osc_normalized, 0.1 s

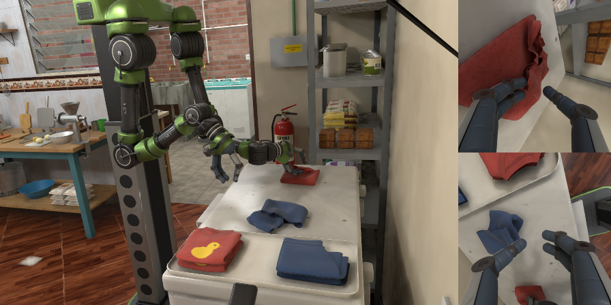R 404 -266 152, 14 -2 -99, -95 26 -14, 25, tips 0 -22 145, 12 20 147, -12 20 146. L 590 102 61, 49 53 -69, 47 51 72, 26, tips 0 22 145, 12 -21 146, -12 -21 147. Base. Camera 790 -1316 598, -32 90 -30, 95 31 -9

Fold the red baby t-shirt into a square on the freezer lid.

[0.000, 0.000, 0.000, 0.000, 0.000, 0.000, 0.62, 0.000, 0.000, 0.000, 0.000, 0.000, 0.000, 0.000, 0.000, 0.000, 0.007, 0.006, -0.003, -0.066, 0.061, 0.000, 0.59, 0.000, 0.000, 0.000, 0.000, 0.000, 0.000, 0.000, 0.000, 0.000, 0.000, 0.000, 0.000]
